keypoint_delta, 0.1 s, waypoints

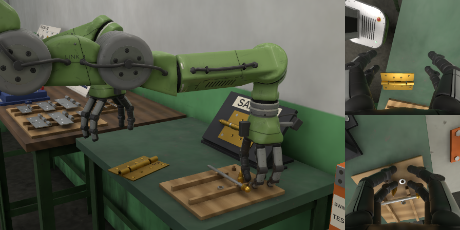R 192 390 838, -1 100 0, 26 0 -97, 20, tips 18 -18 147, 18 18 147, -18 18 147, -18 -18 147. L -171 345 1050, 0 100 0, 67 0 74, 104, tips 18 60 147, 18 -60 147, -18 -60 147, -18 60 147. Base. Camera 415, 0 28 96, 100 0 0

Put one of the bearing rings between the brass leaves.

R500504500500500505502500496t500500500i500500500m500500500r500500501 L500500500496499497502499504t500500500i500500500m500500500r500500500 B500500500
